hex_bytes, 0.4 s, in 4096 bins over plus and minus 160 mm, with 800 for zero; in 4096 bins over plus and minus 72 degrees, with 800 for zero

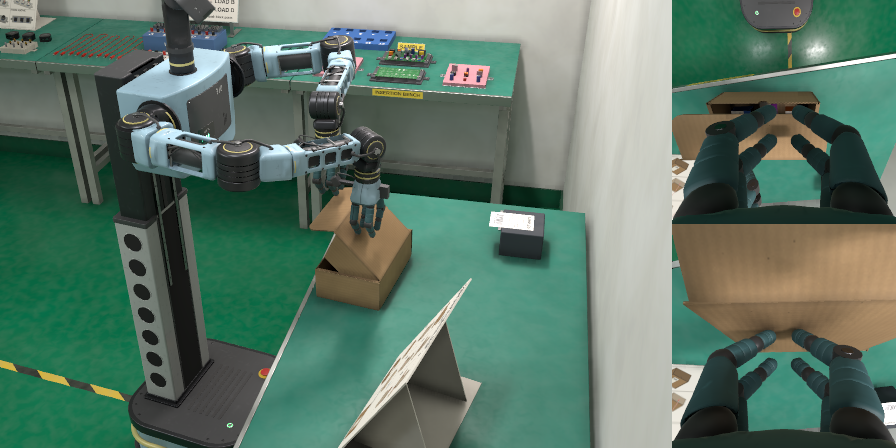R 53 1015 1618, 0 100 0, 39 0 92, 15, tips 18 -16 131, 19 16 131, -19 16 131, -19 -16 131. L -33 977 1751, 5 100 -2, 40 0 92, 15, tips 18 16 131, 19 -16 131, -19 -16 131, -19 16 131. Base. Camera 1193, -1 53 85, 100 2 0

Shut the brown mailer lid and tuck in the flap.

7FE7FC7FB7FF8027F2DB28008008008008008008008008008008008007FF7E88B47FF8017F2DBA800800800800800800800800800800800800800800800
